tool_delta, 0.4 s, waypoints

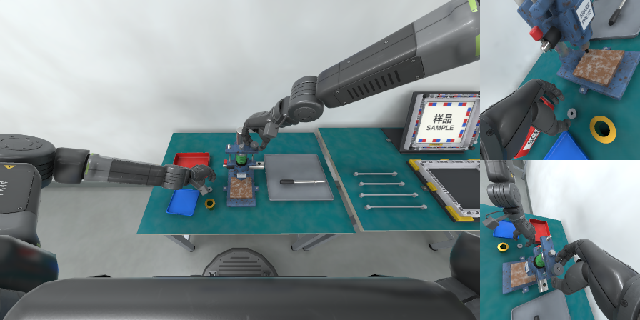R 49 385 360, 0 100 0, -77 0 64, 30, tips 15 25 124, 24 70 125, 7 70 125, -10 40 66, -21 39 59. L -145 632 350, 0 100 -1, -50 0 -87, 41, tips 15 -19 125, 24 -75 125, 6 -75 125, -10 -40 66, -21 -39 59. Base. Head 0 52. Camera 1443, 0 79 61, 100 0 0

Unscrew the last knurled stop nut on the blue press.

R501500500500500544500t501499500i500501500m500500500r500500500l500500500 L500500500500500500501t500499500i500501500m500500500r500500499l500500500 B500500500
